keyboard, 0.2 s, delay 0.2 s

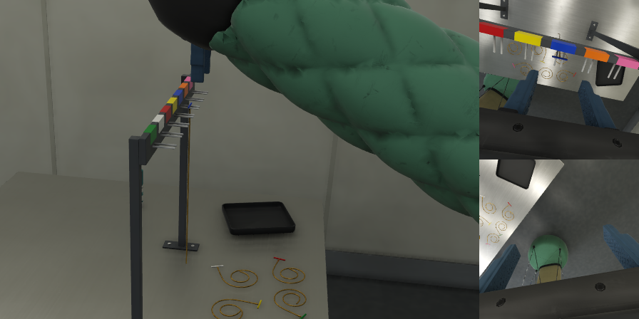R 292 142 1267, 0 100 0, 67 0 74, 110. L -52 234 978, 0 100 0, 10 0 99, 54. Camera 647, 2 37 93, 100 -5 0

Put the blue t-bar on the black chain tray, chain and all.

L> a5 f8 x3
